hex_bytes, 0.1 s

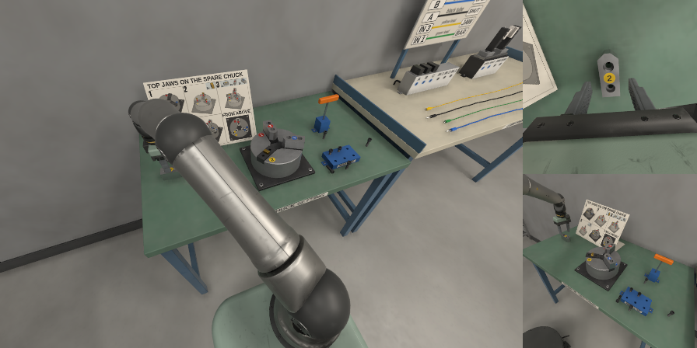R -361 612 563, 0 100 0, 26 0 -96, 57. Camera 1487, 0 77 64, 100 0 0

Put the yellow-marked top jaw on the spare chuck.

7FF7FF82D8008008007BE
